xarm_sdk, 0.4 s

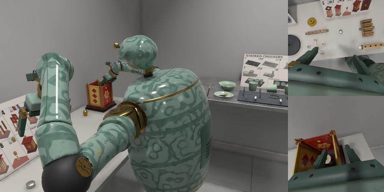R 732 -545 165, 72 -1 -70, -2 -100 0, 58. L 306 374 329, 43 0 -90, -32 -93 -15, 110. Base. Camera -250 817 649, 41 -85 -33, -90 -43 -2
right.set_servo_cartesian([732.5, -545.1, 164.7, -179.9, -45.9, -1.2])
right.set_gripper_position(449)
left.set_servo_cartesian([306.5, 374.5, 328.6, -170.3, -23.9, -23.1])
left.set_gripper_position(850)
base.move(0.0, 0.0, 0.0)

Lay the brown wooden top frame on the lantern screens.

right.set_servo_cartesian([712.9, -545.7, 206.8, -179.4, -46.1, -2.0])
left.set_servo_cartesian([306.3, 374.5, 328.6, -170.2, -23.9, -23.1])
base.move(0.0, 0.2, 0.0)
